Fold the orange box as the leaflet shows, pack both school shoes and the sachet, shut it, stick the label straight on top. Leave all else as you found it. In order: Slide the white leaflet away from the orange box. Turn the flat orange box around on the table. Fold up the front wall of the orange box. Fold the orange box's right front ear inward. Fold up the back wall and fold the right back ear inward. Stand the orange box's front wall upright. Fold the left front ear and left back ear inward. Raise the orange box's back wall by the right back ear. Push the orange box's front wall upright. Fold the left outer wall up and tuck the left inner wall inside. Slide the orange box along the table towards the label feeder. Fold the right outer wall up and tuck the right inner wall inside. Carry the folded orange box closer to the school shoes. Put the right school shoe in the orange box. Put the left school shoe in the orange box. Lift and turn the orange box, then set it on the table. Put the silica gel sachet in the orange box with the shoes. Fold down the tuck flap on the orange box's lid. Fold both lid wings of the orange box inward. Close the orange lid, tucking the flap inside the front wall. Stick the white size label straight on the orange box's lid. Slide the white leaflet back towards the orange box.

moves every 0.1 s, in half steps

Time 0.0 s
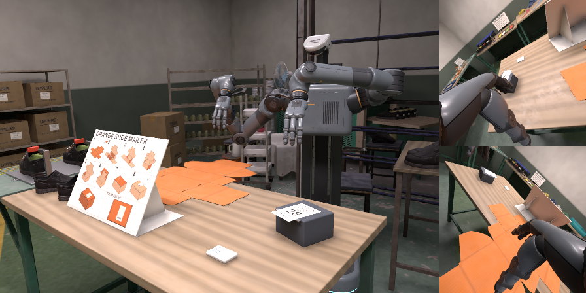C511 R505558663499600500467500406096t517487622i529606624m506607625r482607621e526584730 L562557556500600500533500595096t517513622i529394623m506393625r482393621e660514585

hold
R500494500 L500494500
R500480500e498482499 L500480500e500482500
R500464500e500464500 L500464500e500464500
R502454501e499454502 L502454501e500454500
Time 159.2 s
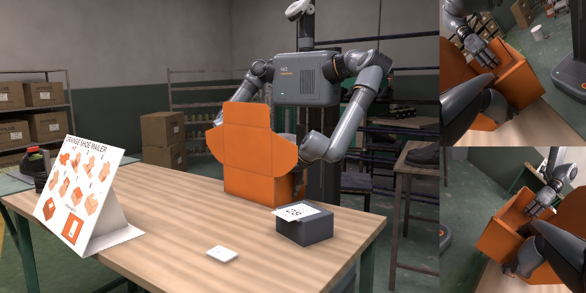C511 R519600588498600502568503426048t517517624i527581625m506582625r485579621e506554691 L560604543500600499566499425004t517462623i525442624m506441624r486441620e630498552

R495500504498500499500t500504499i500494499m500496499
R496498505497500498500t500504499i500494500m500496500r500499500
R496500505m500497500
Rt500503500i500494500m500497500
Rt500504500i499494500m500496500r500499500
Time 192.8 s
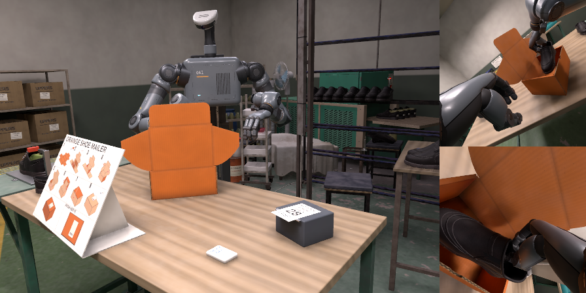C511 R444577589458591495512501401000t516539623i524553624m506551624r487548621e400557675 L530567615480594472554534577030t517476623i526430624m506430624r485430621e581561725

R505592506
R499580507
R497566508
R498550506
R499540507
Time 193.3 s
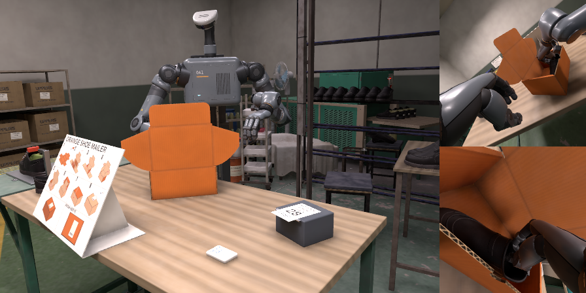C511 R444594590458591496512501401000t516539623i524553624m506551624r487548621e400560682 L530567615480594472554534577030t517476623i526430624m506430624r485430621e581561725

R501526506
R501518506
R501510506
Rt505524490i499485493m500490495
hold
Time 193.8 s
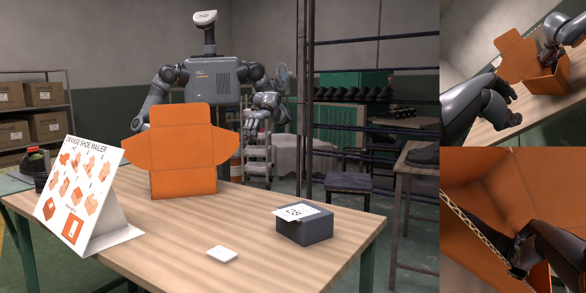C511 R444599591459591495512501401000t517539623i524553624m506551624r487548621e400560684 L530567615480594472554534577030t517476623i526430624m506430624r485430621e581561725

hold
Rt502513496i499492497m500495498
R500500500t499500500i500499500m500500499
Rt500499500i500501500m500501500r500501500
Rt500499499i500501499m500502499r500502500
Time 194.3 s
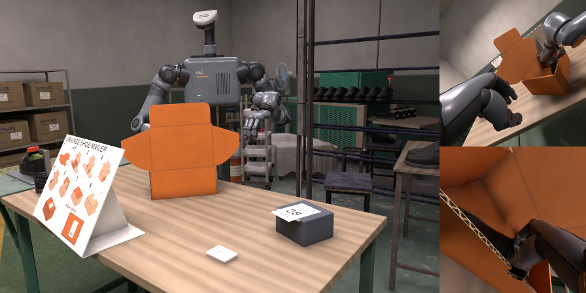C511 R444599591459591495512501401000t516537623i524554625m506552625r487548621e400560684 L530567615480594472554534577030t517476623i526430624m506430624r485430621e581561725

Rt500499499i500502499r500503500
Rt500498500i500503500m500503500r500504500
Rt500491500i501510500m500511500r499513501
Rt500486501i501514501m500512500r498517501
Rt500490500m500512500r499513500
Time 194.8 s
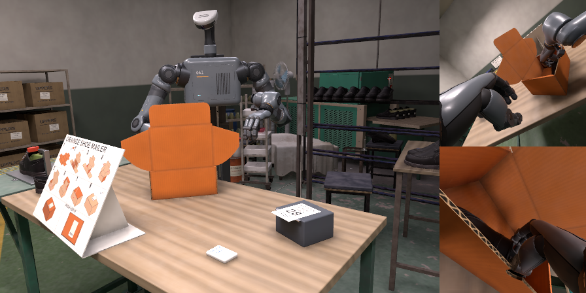C511 R444599591459591495512501401022t516526623i525566625m506564624r486564622e400560684 L530567615480594472554534577030t517476623i526430624m506430624r485430621e581561725

Rt500495500m500508500r499508499
Ri500502500m500505501r500505499
hold
hold
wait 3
R500492503
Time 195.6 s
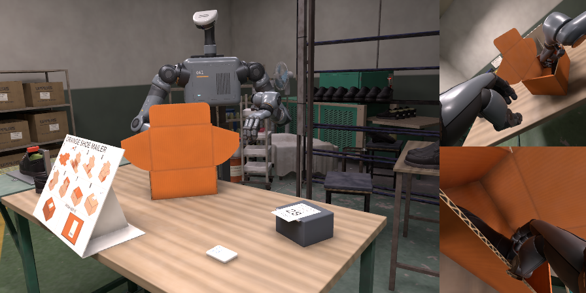C511 R444599591459591495512501401030t516524623i526570625m506570625r485570621e400560684 L530567615480594472554534577030t517476623i526430624m506430624r485430621e581561725

R500476503
R499452502
R499424502
R499406502
R498400506e496488472
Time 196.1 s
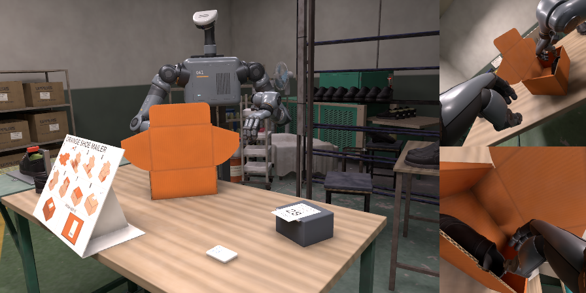C511 R444584592459591495512500401030t516524623i526570625m506570625r485570621e400559681 L530567615480594472554534577030t517476623i526430624m506430624r485430621e581561725

R494422508e492488478
R485460506500496500500
R478488503500494500500
R466496504500494500500
R457498507500494500500
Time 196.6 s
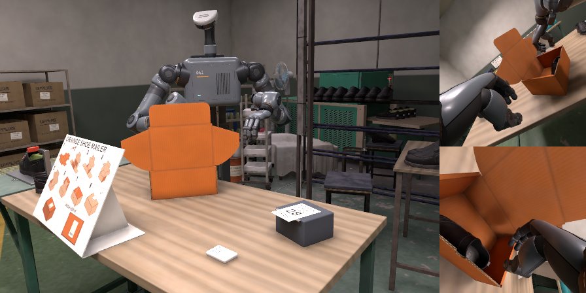C511 R439573593459591494516500401030t516524623i526570625m506570625r485570621e395557681 L530567615480594472554534577030t517476623i526430624m506430624r485430621e581561725

R447496507500494500500
R437496506500494500500
R427498506499492502500
R417498506499492502500
R405498508500494500500
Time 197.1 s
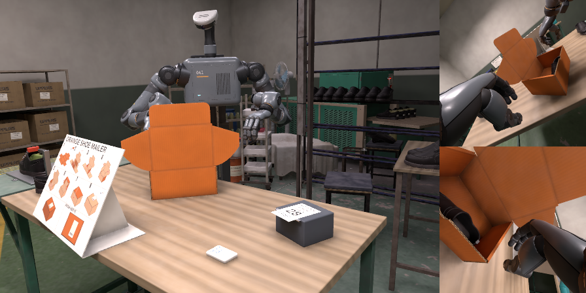C511 R421572595459591490523500403030t516524623i526570625m506570625r485570621e385551694 L530567615480594472554534577030t517476623i526430624m506430624r485430621e581561725

R395498507500494500500
R385500507500494500500
R377500508500494500500
R367500508500494500500
R357500508499494502500
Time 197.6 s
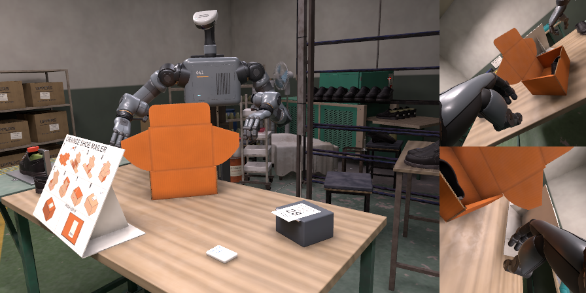C511 R390571597460591488529500404030t516524623i526570625m506570625r485570621e376542710 L530567615480594472554534577030t517476623i526430624m506430624r485430621e581561725

R350500507499494502500
R338502506500494500500
R330502507500494500500
R321502505502494501500
R314502505502494501500
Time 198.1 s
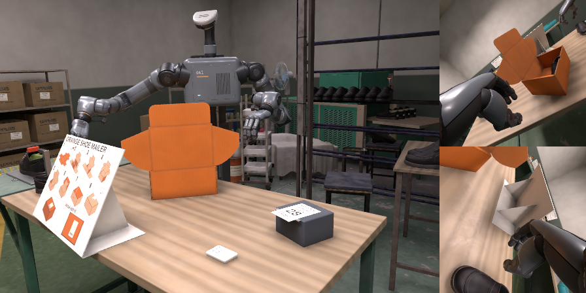C511 R345571598461591486535500406030t516524623i526570625m506570625r485570621e369530714 L530567615480594472554534577030t517476623i526430624m506430624r485430621e581561725

R354500503499494502500
R430500502
R487500500500500500500
hold
hold
